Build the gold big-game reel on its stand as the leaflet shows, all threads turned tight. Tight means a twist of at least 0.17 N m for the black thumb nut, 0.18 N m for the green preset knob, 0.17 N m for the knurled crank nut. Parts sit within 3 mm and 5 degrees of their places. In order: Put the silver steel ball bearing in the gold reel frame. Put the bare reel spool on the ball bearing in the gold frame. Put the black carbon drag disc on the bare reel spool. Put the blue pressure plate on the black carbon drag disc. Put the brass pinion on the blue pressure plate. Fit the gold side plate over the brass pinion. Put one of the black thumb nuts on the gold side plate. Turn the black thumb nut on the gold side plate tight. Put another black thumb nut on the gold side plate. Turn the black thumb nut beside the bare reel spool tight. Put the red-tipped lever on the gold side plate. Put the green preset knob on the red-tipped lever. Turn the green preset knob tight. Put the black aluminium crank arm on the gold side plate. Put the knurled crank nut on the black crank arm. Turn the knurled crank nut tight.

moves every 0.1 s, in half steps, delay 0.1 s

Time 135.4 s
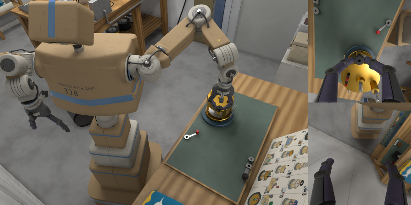C548 R379680386500600500599500484126t500426646i500574647e327598400 L560709425500600500403500526023t500519646i500480646e537620469

Lt500481491i500525488
L500496502500506498500i500525489
L500496502500526498500t500480492i500527488
L500494502500554500500t500479491i500528487
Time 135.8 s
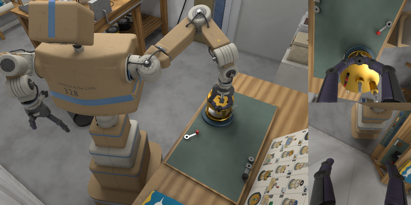C548 R379680386500600500599500484126t500426646i500574647e327598400 L560710425500600500404500526018t500518645i500483645e537620470

L500496502500586500500
L498496502500608500500
L498496502500618500500
L498496502500624500500
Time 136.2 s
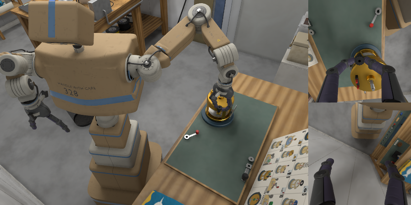C548 R379680386500600500599500484126t500426646i500574647e327598400 L561709425500600500430500571018t500518646i500483645e537618469

L498496502498624500500
L498496504500620500500
L498496504500620500500t500481491i500527487
L498496502500624500500
